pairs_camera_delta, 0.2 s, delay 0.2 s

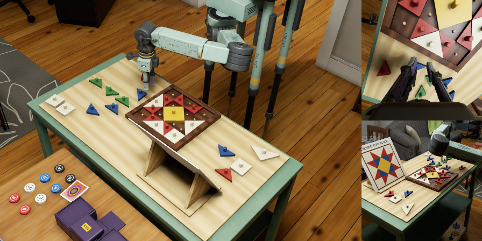R -138 -152 1772, -3 73 69, -25 66 -71, 24. Base. Camera 2038, 3 -72 -69

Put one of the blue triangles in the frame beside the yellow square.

position x=-35 y=-14 z=+32 rotation rx=+0.1 ry=-0.2 rz=+0.2 | base forward=+0 left=+0 turn_left=+0.0
